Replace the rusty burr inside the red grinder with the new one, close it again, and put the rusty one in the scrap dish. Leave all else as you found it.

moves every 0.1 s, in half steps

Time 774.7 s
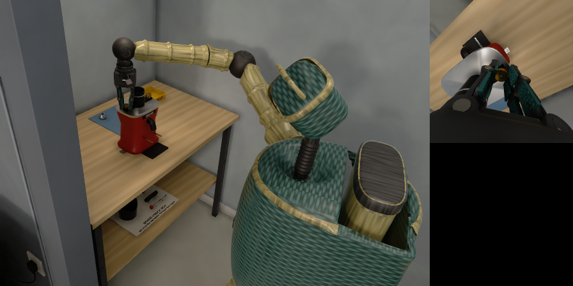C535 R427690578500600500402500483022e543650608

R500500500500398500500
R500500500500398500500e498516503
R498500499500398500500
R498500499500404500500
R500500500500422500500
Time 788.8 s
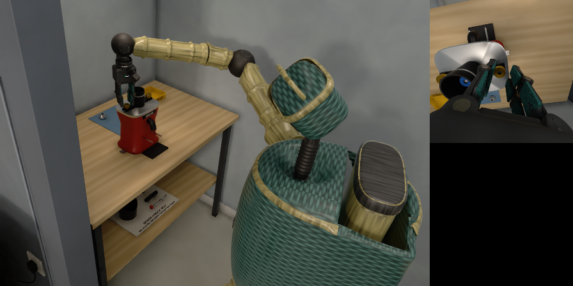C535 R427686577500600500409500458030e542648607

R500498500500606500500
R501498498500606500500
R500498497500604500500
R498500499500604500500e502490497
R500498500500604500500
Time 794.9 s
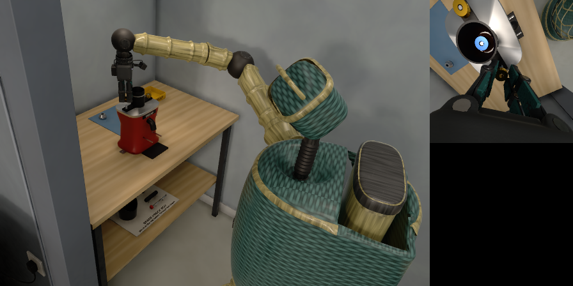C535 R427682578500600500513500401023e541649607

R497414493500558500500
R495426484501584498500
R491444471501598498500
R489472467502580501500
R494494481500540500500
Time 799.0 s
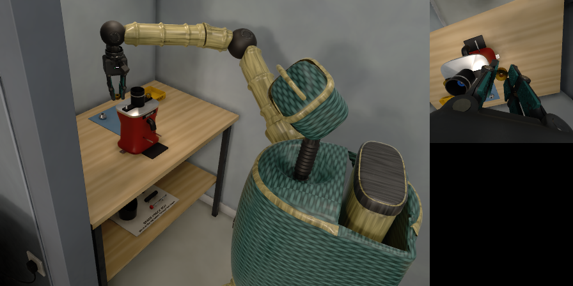C535 R422670562500600501408501460022e537622593

R484568454499596502500
R487570453499598502500
R489574457500598500500
R490578466500598500500
R491582471499600502500
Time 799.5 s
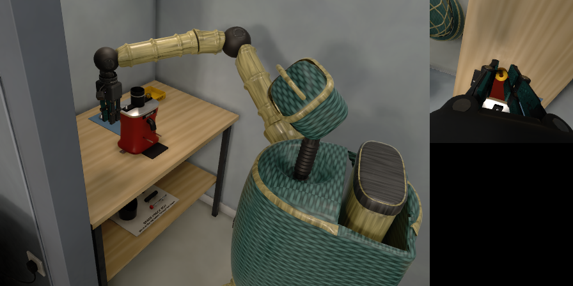C535 R418692549501600500417500555022e530620588

R493584473499602502500
R495584476500602500500
R494586481500604500500
R496588485502604501500
R498588489502602501500e467488466
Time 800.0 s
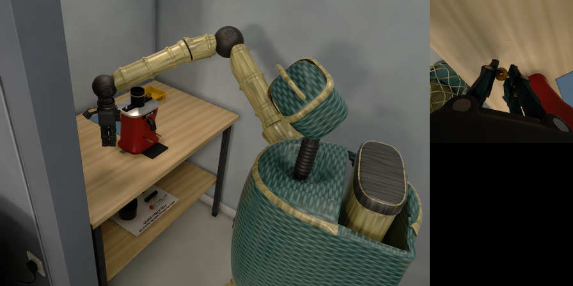C535 R416716543501600500497500600022e523618582

R498588489500602500500e464488464
R499586492500604500500
R499578494502592501500
R500564497502574501500
R501546498500552500500
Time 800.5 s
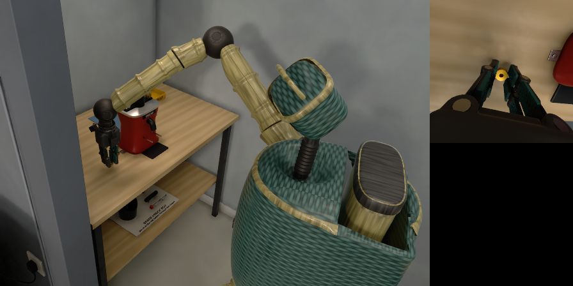C535 R416738542500600500574500567022e513617573

R501532498500532500500
R500518500502516501500
R501506498500506500500
hold
R500504500500500500500
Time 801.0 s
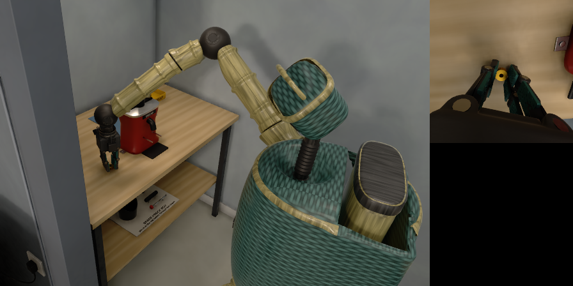C535 R416742542500600500584500555022e511617571

hold
hold
R500504500500500500514
hold
hold
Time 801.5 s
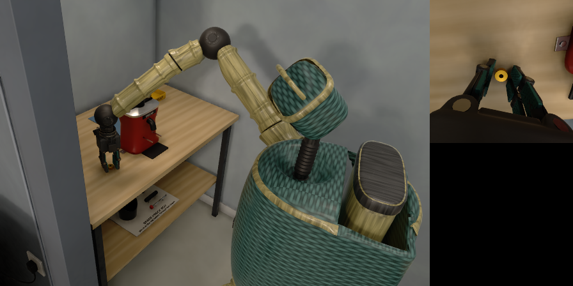C535 R416742542500600500584500554037e510617571

hold
R500482500500502500500
R500454500500506500500
R502422501500518500500
R504398505500534500500
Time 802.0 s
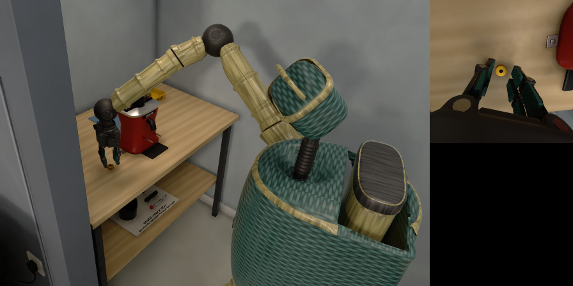C535 R416734542500600500587500549036e514612571

R505384511500546500500
R508378520500552500500
R514378532500554500497
R519382541500554500500e558440478
R524388552501554498500
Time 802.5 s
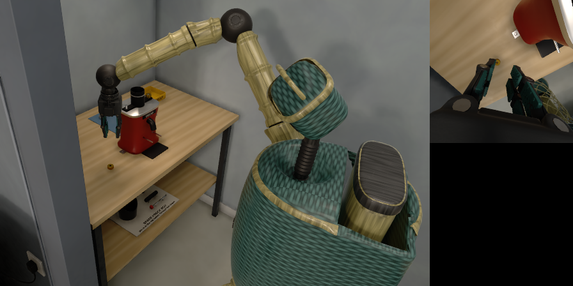C535 R419702549499600500600501504033e528596566

R529394563501554498500
R533404574501554498500e561468505
R538414584500554500500e563488529
R542424592500554500500e562494527
R545434597501552498500e560506536
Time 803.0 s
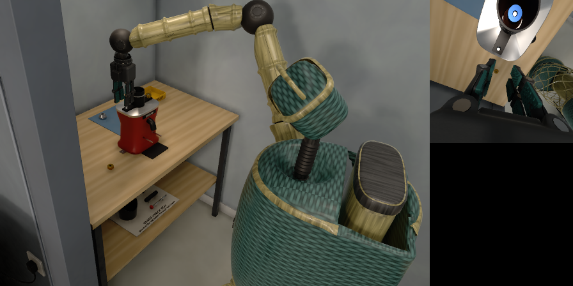C535 R429677569499600500589501455033e546589569

R547440598501552498500e556508536
R546446603501554498500
R548458607501554498500
R550472608501554498500
R543508591501546498500
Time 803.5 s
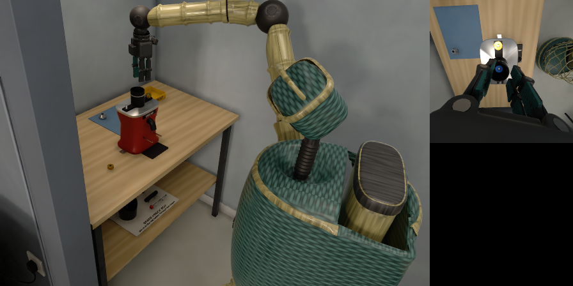C535 R441664594500600500561500420033e559589575

R526556556501534498500
R508582523501520498500
R499574504
R501548498
hold
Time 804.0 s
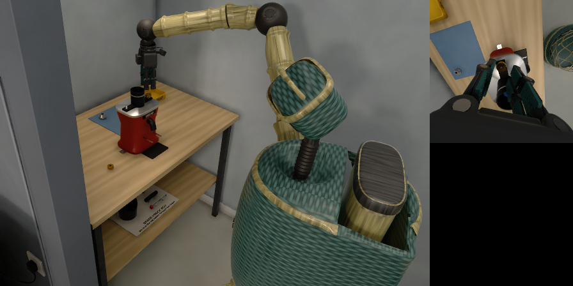C535 R446679605500600500541499409033e559593578

R500502497
hold
hold
hold
R500522500
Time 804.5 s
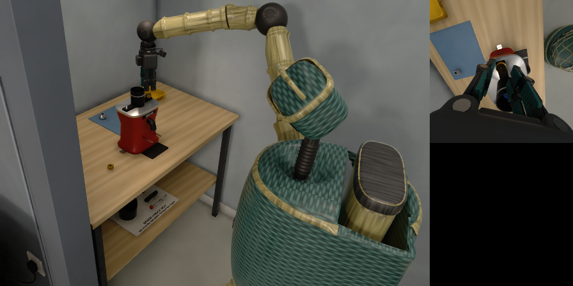C535 R446680605500600500542500409033e559593578

R501544498
R501546498
R500534500
R501520498
R500512497500500500482
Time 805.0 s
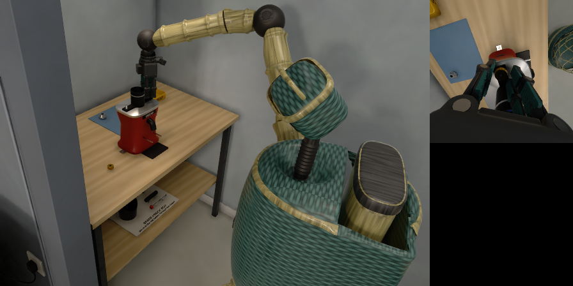C535 R446690605500600500542500409033e557595580

hold
hold
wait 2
R501498498500500500492
hold
hold
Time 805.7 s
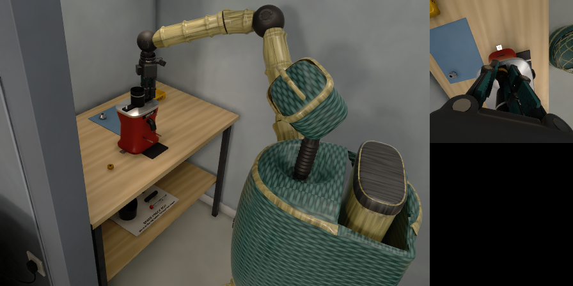C535 R446691605500600500542500409022e557595580

R500500497500454500500
R500500497500408500500
R500500497499390502500
R500500497499390502500
R500500497499388502500
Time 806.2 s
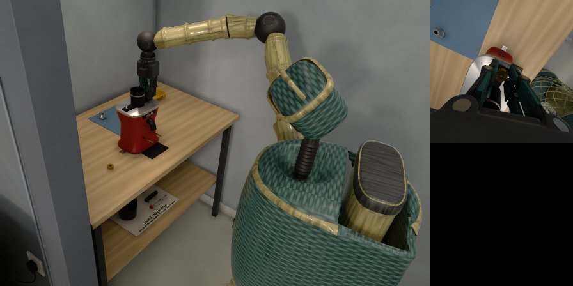C535 R446690605500600501592500460022e561604589

R500500497497388500500
R501500496498388499500
R501500496498388499500
R501500496498388499500
R502500497498390499500
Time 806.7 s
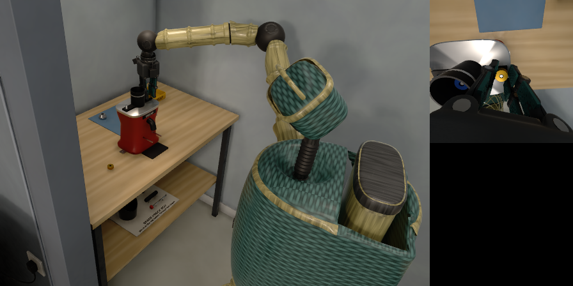C535 R446690605500600501575500566022e564615598

R502500497498390499500
R502500497498392499500
R502500497498394499500
R502500497498394499500
R502500497498394499500
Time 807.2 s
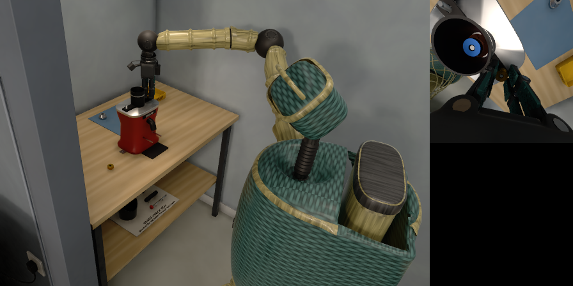C535 R446690605499600500495500600022e566623603

R501500498498394499500
R501500498500394497500
R501500498500394497500
R501500498498394499500
R501500498498394499500
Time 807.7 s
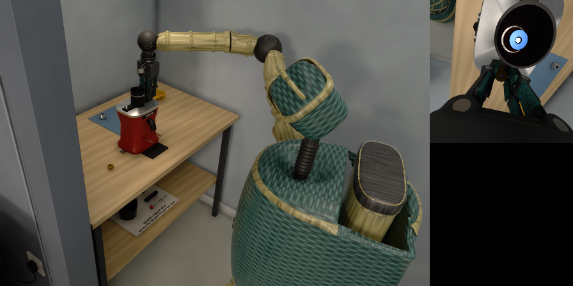C535 R446690605500600500414500552022e566630607

R501500498498394499500
R501500498498394499500
R501500498498394499500
R501500498500394500500
R500500497500394500500
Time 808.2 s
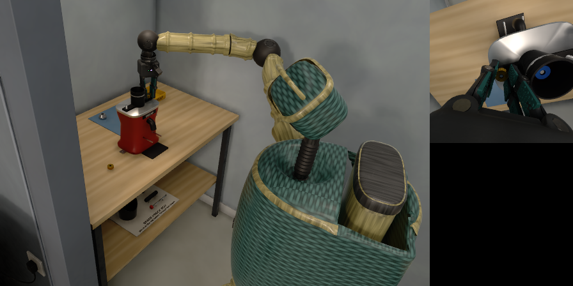C535 R446690605500600500410500457022e566635609

R500500497501396498500
R500500497500402500500
R500500497500420500500
R500500497500442500510
R500500497500470500509
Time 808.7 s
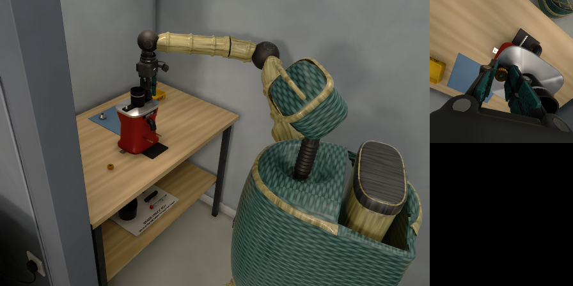C535 R446690605500600500470500405032e566639610

hold
hold
R500496500500508500500
R502484501500534500500
R503474500501564498500
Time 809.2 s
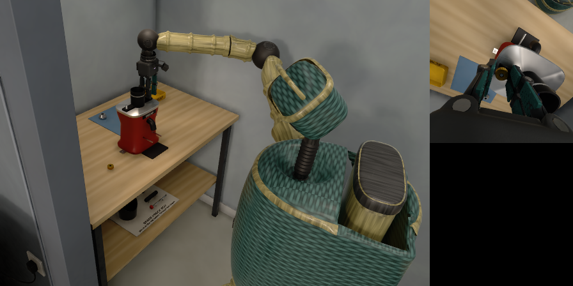C535 R446689605500600500461500408031e566638610

R503478500501586498500
R503488500500600500500
R502496501500606500500
R500496500500606500500
R498498499500604500500
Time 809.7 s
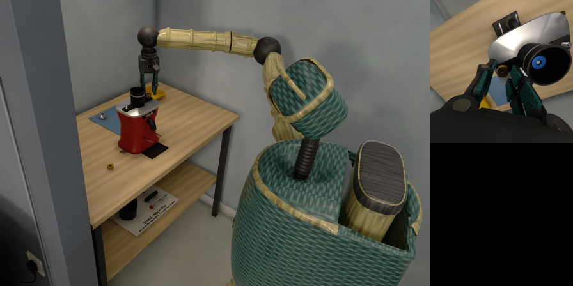C535 R446686605500600500401500483031e566633608

R500498497500606500500
R501498498500606500500
R501500498500606500500
R498498499503606500500
R498498499501606498500
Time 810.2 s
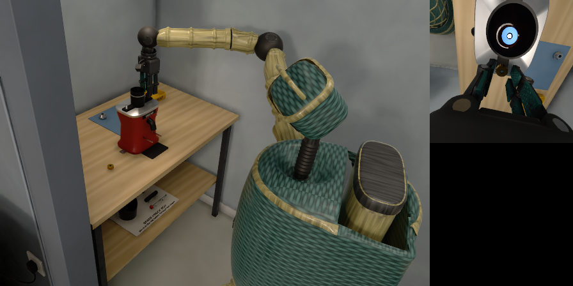C535 R446686605500600500431500573031e566627605

R500498497500604500500
R501500498500604500500
R500498500502606501500
R498498499502606501500
R501498498500606500500
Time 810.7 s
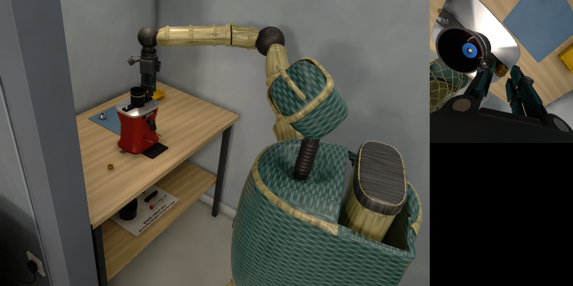C535 R446686606500600500512500599031e566621602

R501498498500608500500
R501498498500610500500
R500500497500610500500
R498504496501610498500
R498512496501610498500
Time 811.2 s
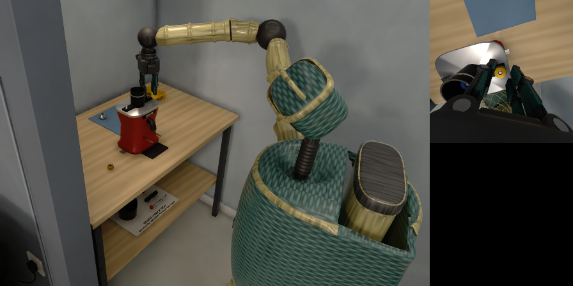C535 R446687605500600500595500532031e564612596

R498520496502610501500
R500518497502598501500
R500508497500578500500
R500502497500550500484
R500500500500522500500
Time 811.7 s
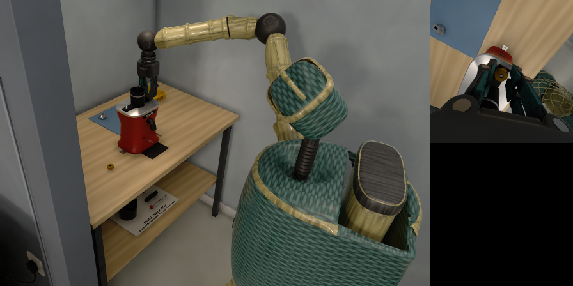C535 R446690605500600500593500463024e562605590

R501498498500506500500
R501498498
hold
R501498498500498500492
hold
hold
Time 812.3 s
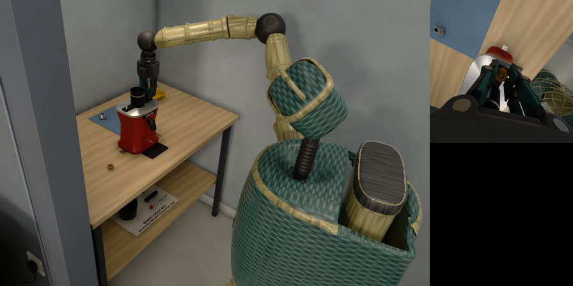C535 R446690605500600500593500463022e562604590

R501498498500454500500
R501498498500408500500
R501498498500388500500
R501498498500388500500
R501498498500390500500
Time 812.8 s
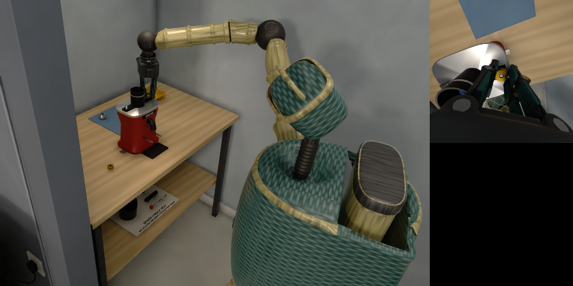C535 R446690605500600500589500545022e564612596

R501498498500392500500
R501498498500392500500
R500498497498394499500
R500498497498394499500
R500498497500392500500
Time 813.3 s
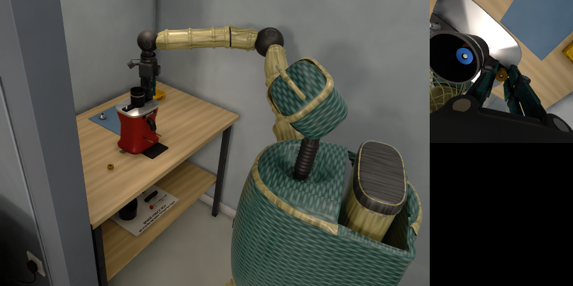C535 R446690605500600500511500599022e565622602

R500498497500392500500
R500498497500394500500
R500498497500394500500
R500498497498392499500
R500498497498392499500
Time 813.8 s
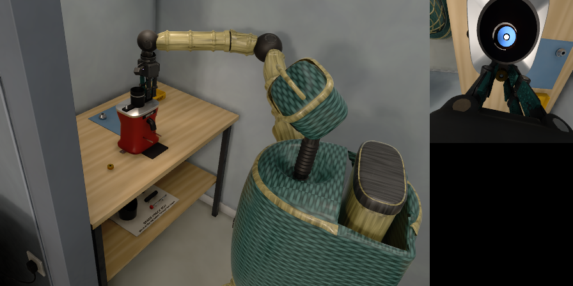C535 R446690605500600500422500563022e566628606

R500498497498394499500
R501498496498394499500
R501498496498392499500
R501498496498392499500
R501498496498394499500
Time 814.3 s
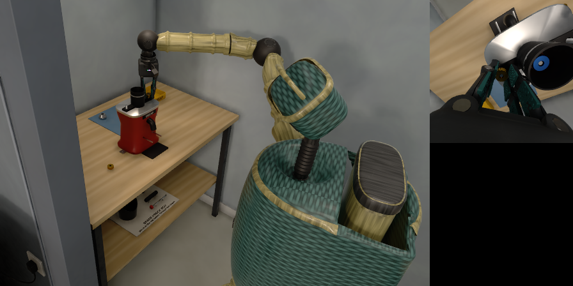C535 R446690605500600500402500479022e566634609

R501498496498394499500
R501498496498392499500
R501498496498398499500
R501498496498416499500
R501498496500440500510
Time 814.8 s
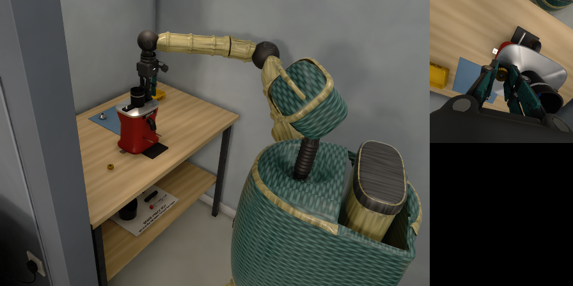C535 R446690605499600500462500407022e566638610

R501498496500468500509
hold
hold
R500498500500506497500
R502486501501532498500
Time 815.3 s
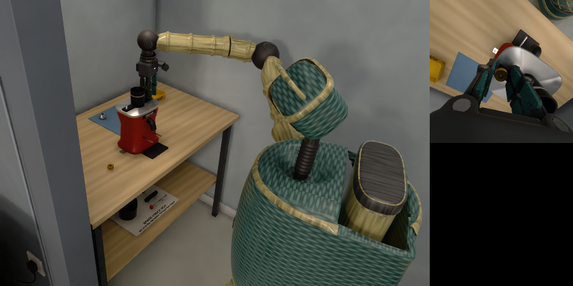C535 R446689605500600500467500406031e566639610

R502476501500560500500
R503478500500584500500
R502488501500598500500
R500496500500604500500
R500496500500606500500
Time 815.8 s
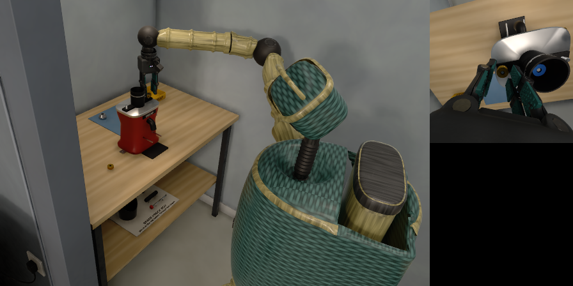C535 R446686606500600500412500453031e566634609

R501498498501606498500
R500498497501606498500
R498498499502606501500
R500500500502606501500
R501498498500606500500
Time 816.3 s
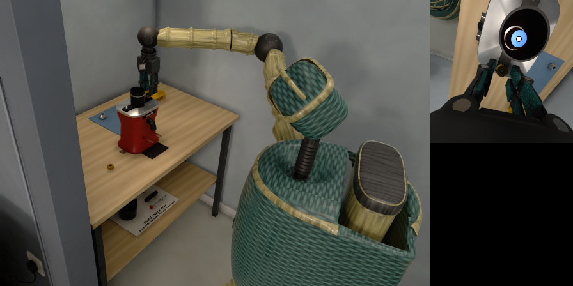C535 R446686606500600500417500556031e566629606

R500498497500606500500
R501498498500606500500
R501498498500604500500
R500498500500604500500
R498498499502606501500
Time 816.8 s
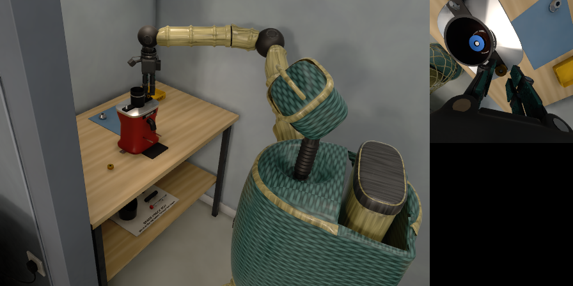C535 R446686606500600499490501600031e566622603

R500500497502606501500
R501498498500606500500
R501498498500608500500
R498500499501610498500
R498504496500612500500
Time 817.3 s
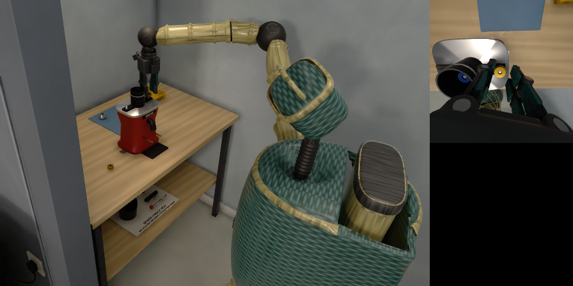C535 R446686605500600500585500553031e565614598

R498510496500612500500
R500518497500610500500
R500520497500600500500
R500510497501580498500
R500500497501554498484
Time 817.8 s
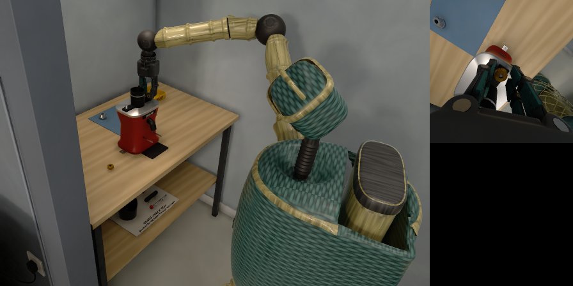C535 R446690605500600500596500473031e562606591

R500498497502524501500
hold
R503500500500500500500
R501500498
R501500498500500500492
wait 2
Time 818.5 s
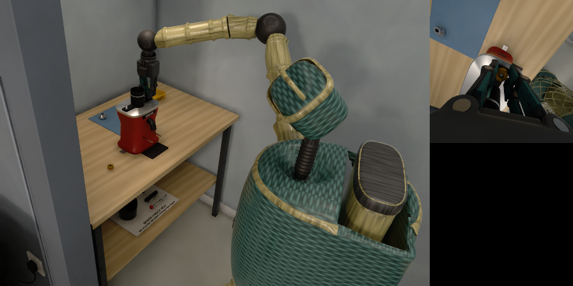C535 R446690605500600500593500462022e562604590

R501500498500452500500
R501500498500406500500
R501500498498388499500
R501500498498388499500
R501500498500388500500
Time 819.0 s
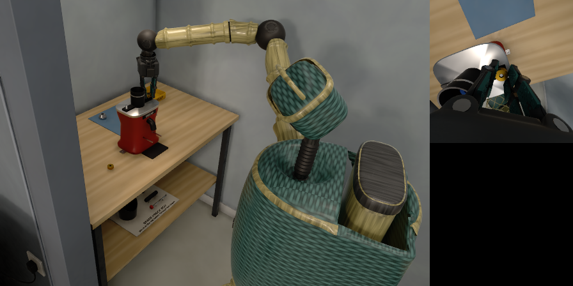C535 R446690605500600500590500544022e564612596

R501500498500390500500
R501500498498392499500
R501500498498392499500
R500500497500392500500
R500500497500392500500
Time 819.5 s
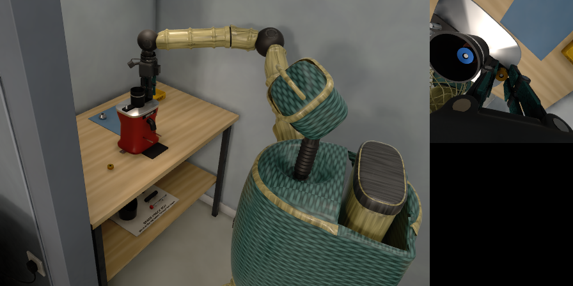C535 R446690605500600500521500598022e566622602

R500500497498392499500
R500500497498392499500
R500500497500392500500
R500500497500394500500
R500500497498394499500
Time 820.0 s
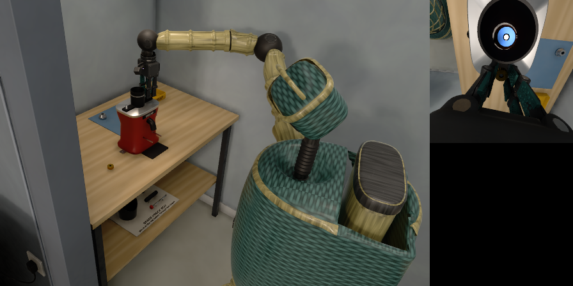C535 R446690605500600500423500563022e566628606

R500500497498392499500
R501500496500392500500
R501500496500394500500
R501500496498394499500
R501500496498392499500
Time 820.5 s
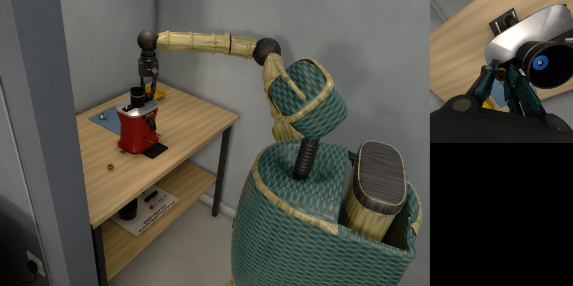C535 R446689605500600500402500480022e566634609

R501500496498392499500
R501500496498394499500
R501500496498398499500
R501500496500416500500
R501500496500438500510
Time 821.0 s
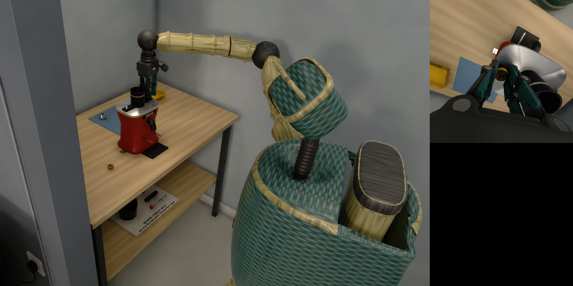C535 R446689605499600500457500410022e566638610

R502500497498468499509
hold
hold
R498496499501506498500
R500486500501530498500
